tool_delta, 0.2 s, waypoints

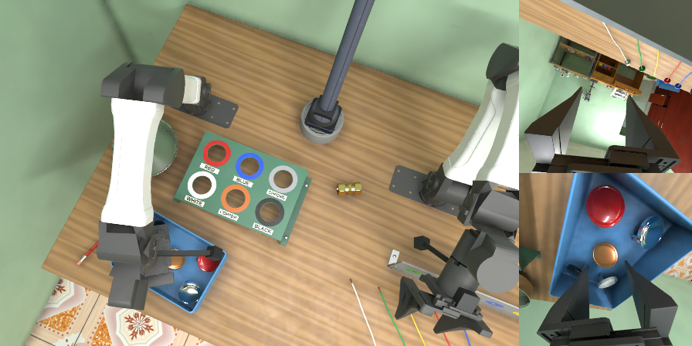R -186 897 97, -16 99 0, 17 3 -99, 63. L 290 815 -23, -36 50 -78, 93 18 -32, 75. Camera 950, 0 95 30, 100 0 0

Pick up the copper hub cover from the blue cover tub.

R501502520501500498501
